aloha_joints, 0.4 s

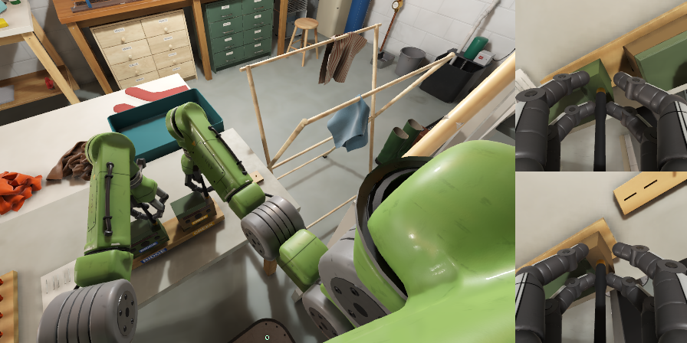R joints -7 0 74 36 126 141 -109, 553 -141 1008, 0 0 -100, -48 -88 0, 24, tips 19 -20 147, 18 20 147, -18 11 144, -18 -13 145. L joints -20 7 76 21 47 -131 128, 552 31 1007, 0 1 -100, -48 -88 -1, 24, tips 18 20 147, 18 -20 147, -18 -12 145, -18 12 144. Torso joints 786. Base. Camera 98 -41 1626, 52 -34 -79, -54 -84 0
[-0.343, 0.126, 1.324, 0.368, 0.822, -2.283, 2.238, 0.19, 0.018, 0.020, 0.147, 0.018, -0.020, 0.147, -0.018, -0.012, 0.145, -0.018, 0.012, 0.144, -0.121, 0.004, 1.287, 0.623, 2.191, 2.455, -1.897, 0.19, 0.019, -0.020, 0.147, 0.018, 0.020, 0.147, -0.018, 0.011, 0.144, -0.018, -0.013, 0.145, 0.786, 0.000, 0.000, 0.000]

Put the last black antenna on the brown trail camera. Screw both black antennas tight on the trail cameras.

[-0.366, 0.090, 1.256, 0.535, 0.904, -2.393, 1.501, 0.19, 0.018, 0.020, 0.147, 0.018, -0.020, 0.147, -0.018, 0.006, 0.136, -0.018, -0.005, 0.136, -0.106, -0.038, 1.261, 0.735, 2.114, 2.553, -1.150, 0.19, 0.019, -0.020, 0.147, 0.018, 0.020, 0.147, -0.018, -0.006, 0.136, -0.018, 0.005, 0.137, 0.782, 0.000, 0.000, 0.000]
